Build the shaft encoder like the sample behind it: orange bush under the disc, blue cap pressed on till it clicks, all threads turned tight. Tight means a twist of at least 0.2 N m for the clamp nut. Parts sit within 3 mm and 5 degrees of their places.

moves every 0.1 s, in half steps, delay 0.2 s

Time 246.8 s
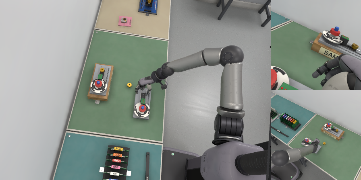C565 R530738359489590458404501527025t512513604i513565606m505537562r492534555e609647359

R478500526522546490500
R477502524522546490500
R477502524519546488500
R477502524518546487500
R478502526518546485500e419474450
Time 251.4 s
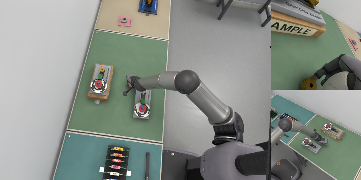C565 R515754378500600500462500592013t512521605i512555606m505537562r492534555e562650331

R501478497t501513497m500500497
R505462496r500500498
R510450492m500500497r500500498
R518444485e530454489
R529444476m500500497r500500498e533450479
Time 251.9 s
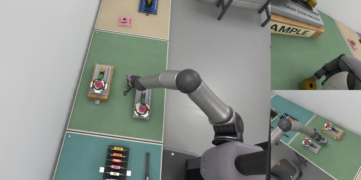C565 R515750378500600500462500592012t512521605i513554605m505537558r492534552e564647331

R539450468e531450469
R548460463e528452461
R556474457m500500498r500501498
R563488452
R564500450
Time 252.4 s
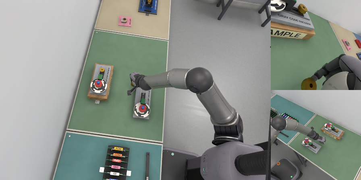C565 R521741373500600500462500592012t512521605i513554605m505537555r492534549e570637325

R561510453
R552512461m500501499r500501499
R538512471
R524508478
R514506486
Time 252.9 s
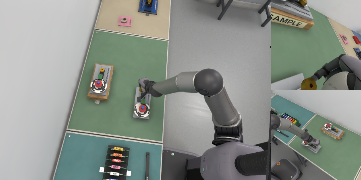C565 R533742364500600500462500592012t512521605i513554605m505538553r492535547e575633324

hold
hold
hold
hold
R499502498
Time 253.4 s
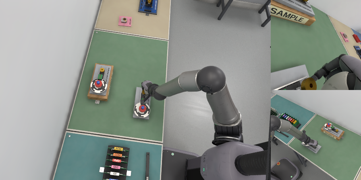C565 R535743363500600500462500592012t512521605i513554605m505538552r492536547e575633325

R500506500
R500508500
R500510500
R499510498
R501510497
R501510497500508500500
